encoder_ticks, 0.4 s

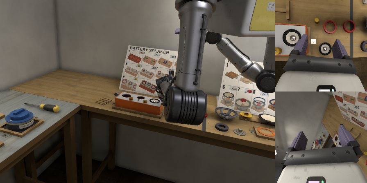R joints -8 11 -23 137 12 -47 -124, 410 -71 362, 83 52 -21, 12 -54 -83, 94. L joints -25 18 -26 116 30 -45 143, 261 65 95, 40 -61 -69, -83 -55 0, 74. Torso joints 550. Base. Camera -474 742 519, 78 -50 -37, -52 -85 7
1954,2175,1789,3609,2185,1512,632,94,1767,2249,1748,3364,2388,1534,3670,74,550,0,0,2048

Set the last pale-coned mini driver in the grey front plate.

1954,2175,1789,3609,2185,1512,632,94,1741,2249,1728,3353,2383,1563,3643,74,550,0,0,2048
